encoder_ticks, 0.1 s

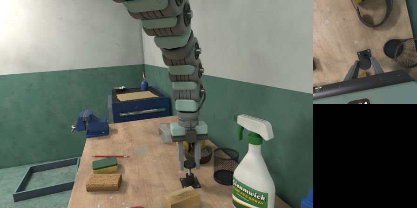R joints -6 29 -28 -9 -2 -18 -26, 494 413 70, -1 0 -100, 100 0 -1, 40. Torso joints 498. Base. Camera 379 -201 434, 3 97 -23, 100 -5 -7
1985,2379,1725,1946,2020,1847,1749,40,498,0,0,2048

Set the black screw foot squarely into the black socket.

1922,2394,1753,1924,2063,1868,2057,31,497,0,0,2048
